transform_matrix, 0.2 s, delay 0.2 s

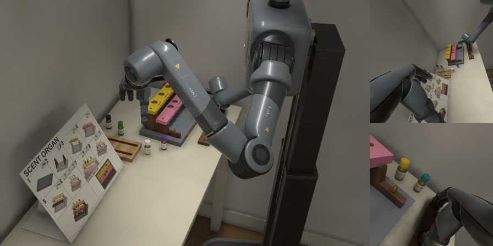R 188 -433 18, 1 3 -100, -25 -97 -4, 68, tips 17 5 124, 27 90 125, 6 89 125, -13 40 67. L 431 303 521, 1 0 -100, -36 93 -1, 96, tips 17 13 122, 29 -106 123, 6 -107 125, -18 -107 121. Base. Camera 256 1427 1308, 3 -80 -59, -100 -7 4
right matrix: 0.968 -0.252 0.014 0.188 -0.253 -0.967 0.034 -0.433 0.005 -0.036 -0.999 0.018; gripper: 0.068; thumb: 0.017 0.005 0.124; index: 0.027 0.090 0.125; middle: 0.006 0.089 0.125; ring: -0.013 0.040 0.067
left matrix: -0.932 -0.363 0.007 0.431 -0.363 0.932 -0.004 0.303 -0.005 -0.007 -1.000 0.521; gripper: 0.096; thumb: 0.017 0.013 0.122; index: 0.029 -0.106 0.123; middle: 0.006 -0.107 0.125; ring: -0.018 -0.107 0.121
base: 0.000 0.000 0.000

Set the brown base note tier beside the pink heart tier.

right matrix: 0.968 -0.252 0.014 0.188 -0.252 -0.967 0.033 -0.433 0.005 -0.036 -0.999 0.018; gripper: 0.059; thumb: 0.017 0.008 0.124; index: 0.027 0.083 0.125; middle: 0.006 0.084 0.125; ring: -0.013 0.040 0.066
left matrix: -0.932 -0.363 0.007 0.432 -0.363 0.932 -0.004 0.303 -0.005 -0.007 -1.000 0.521
